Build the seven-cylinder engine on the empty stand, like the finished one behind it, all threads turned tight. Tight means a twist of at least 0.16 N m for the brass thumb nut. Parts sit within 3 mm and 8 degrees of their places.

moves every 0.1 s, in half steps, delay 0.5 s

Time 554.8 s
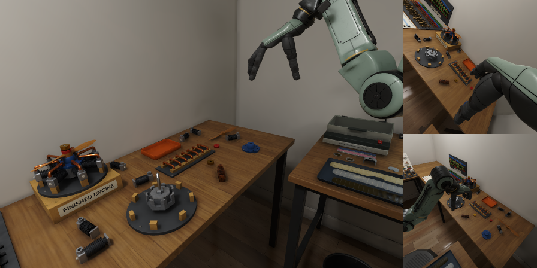C522 R559524428500600500407500537115t519487648i527625649m505626650r484626645e604528363

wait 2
Ri501500500m501500500r500488501
Ri502500500m502500500r500451492
Ri503500500m502500500r502430465
Rm502500500r503441438
Rr503473446
Rr501495471
Rr500500491
hold
Rr500500499 B501500500
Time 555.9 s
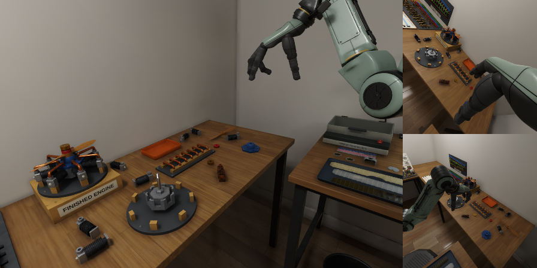C522 R559524428500600500407500537115t519487648i530625649m507626650r484562623e604528363

B503500500
B506500500
B508500500
B508500500
B507500500
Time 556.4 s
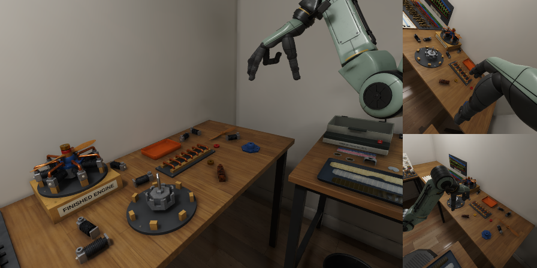C522 R559524428500600500407500537115t519487647i530625649m508626650r487548580e604528363

B506500500
hold
hold
hold
hold
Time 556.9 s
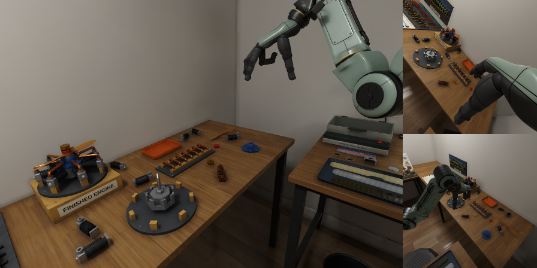C522 R555524429500600500407500537115t519487647i530625649m508626650r486548580e601528365

hold
hold
hold
hold
hold
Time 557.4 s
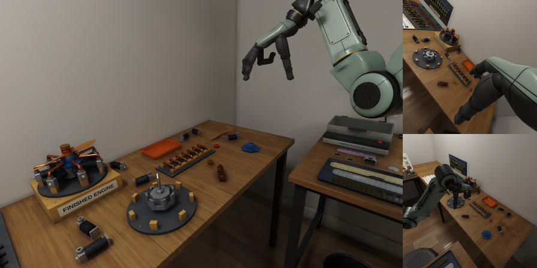C522 R554524429500600500407500537115t519487647i530625649m508626650r486548580e599528365

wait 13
B500500504
B500500509
B500500512
B500500511
B500500507
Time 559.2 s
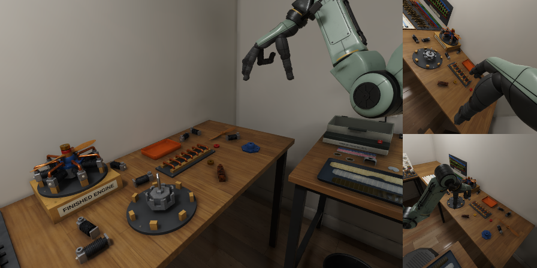C522 R554524429500600500407500537115t519487647i530625649m508626650r486548580e599528365

hold
hold
hold
hold
hold
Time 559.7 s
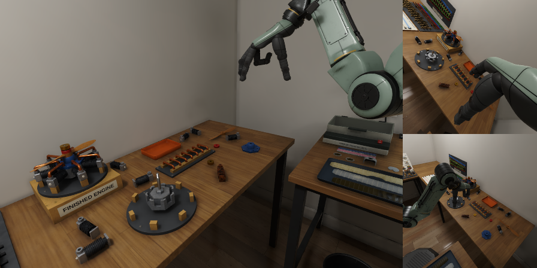C522 R551524427500600500406500534115t519487647i530625649m508626650r486548580e598528364

hold
hold
hold
hold
hold
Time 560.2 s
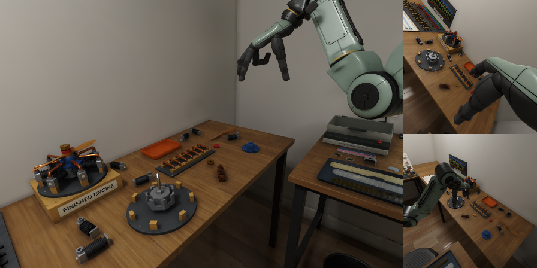C522 R550524427500600500406500534115t519487647i530625649m508626650r486548580e597528364

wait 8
R502506496t500503501i500494501m500497500
R506516490t500507501i500491501m500493500
R515538473500502500500t500510501i500489500m500490500
R524558455500504500500t500510500i500496500m500489500
R533574434500504500500t500504500i500496500m500495500
R541580422500504500500t500504500i500497500m500495500
R545580420500506500500t500505501m500498500
